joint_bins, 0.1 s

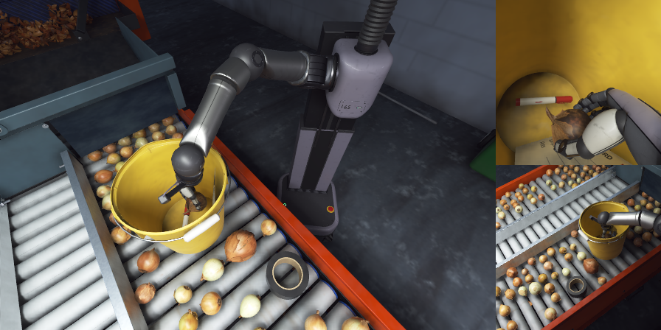R joints 132 42 5 60 130 74 -60, 508 -479 1035, 27 24 -93, -60 -71 -35, 51, tips 13 9 105, 18 71 105, 3 75 106, -11 71 103. Torso joints 827. Camera 802 -263 1620, -60 -10 -79, -13 99 -3

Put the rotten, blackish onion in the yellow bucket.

120 128 129 124 132 124 125 114 128 128 128 128 128 128 128 128 128 128 128 128 128
